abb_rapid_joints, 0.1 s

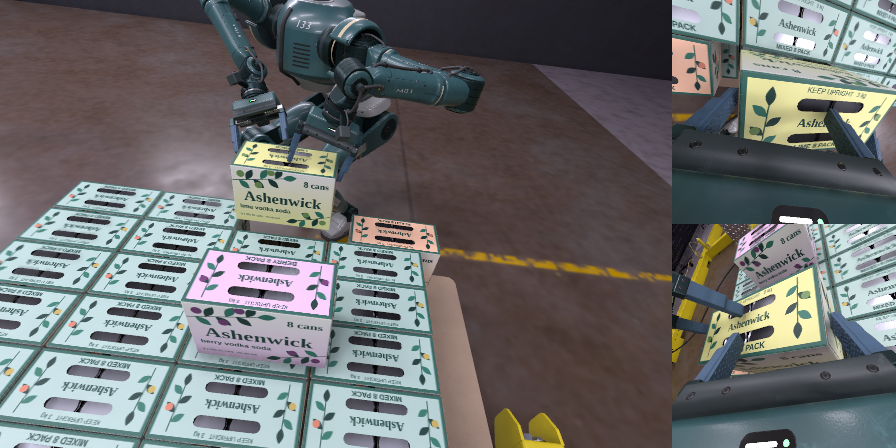R joints 118 -16 -121 94 21 -23 -43, 406 284 650, 38 78 -49, 76 -57 -32, 110. L joints 89 100 -79 119 100 -83 62, 349 426 644, 23 -17 -96, 66 -70 29, 110. Torso joints 17. Camera 789 952 1072, -53 -53 -66, -76 65 9
T_ROB_R: MoveAbsJ [118.4,-15.8,-121.2,93.5,21.5,-23.4,-43.4], vmax, fine, tool0;
T_ROB_R: g_MoveTo 110.0;
T_ROB_L: MoveAbsJ [89.0,100.4,-78.9,118.7,100.2,-82.7,62.5], vmax, fine, tool0;
T_ROB_L: g_MoveTo 110.0;
Set_torso [16.5];

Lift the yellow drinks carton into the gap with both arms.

T_ROB_R: MoveAbsJ [112.1,-17.0,-117.7,94.7,15.8,-26.5,-44.4], vmax, fine, tool0;
T_ROB_L: MoveAbsJ [89.4,105.7,-82.2,123.1,101.3,-77.3,60.1], vmax, fine, tool0;
